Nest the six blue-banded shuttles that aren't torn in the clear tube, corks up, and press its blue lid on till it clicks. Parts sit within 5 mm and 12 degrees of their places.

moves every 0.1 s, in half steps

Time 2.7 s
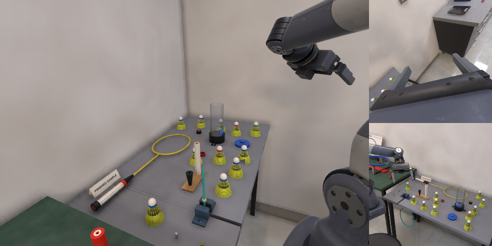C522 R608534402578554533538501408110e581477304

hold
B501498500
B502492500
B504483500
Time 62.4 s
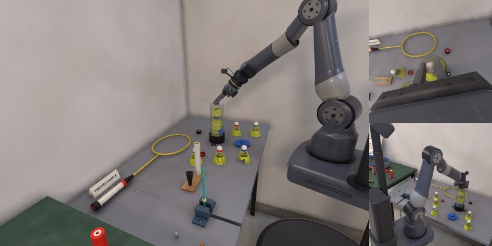C522 R538580509434573518527501596024e618482449

hold
hold
hold
hold
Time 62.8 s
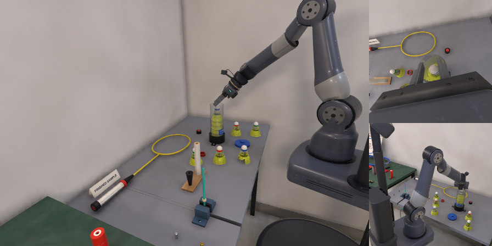C522 R538580509434573518527501596034e618482449

R515470495
R530448488499498497512
R559474473500496496500
R582518462500496496500
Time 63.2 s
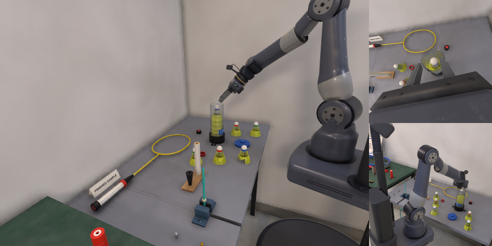C522 R547575504435574517525500597046e624479443

R589546460499496497500
R587560462499496497500
R583570465500496496500
R578574467500496496500
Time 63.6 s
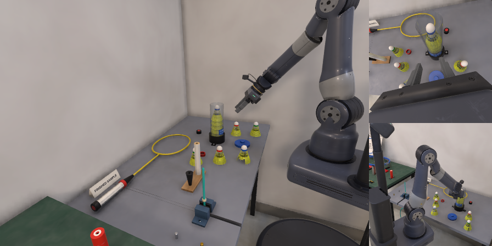C522 R566588496436575514522500598046e629478441

R566584471500496496500
R554592475500496496500
R534594483500496496500
R519590490
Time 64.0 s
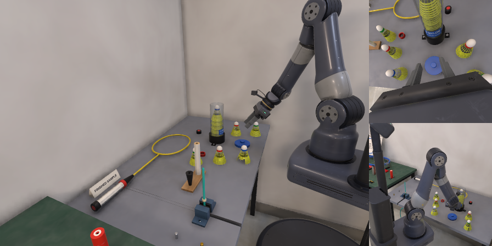C522 R576608491437577512520501598046e625482455

R506574496500498496500
R499550497
R496524499
hold
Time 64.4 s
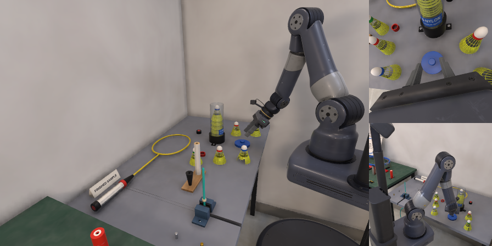C522 R575617491438578511519501598046e620489467

hold
hold
hold
R500500500
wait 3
R491520501500498500497
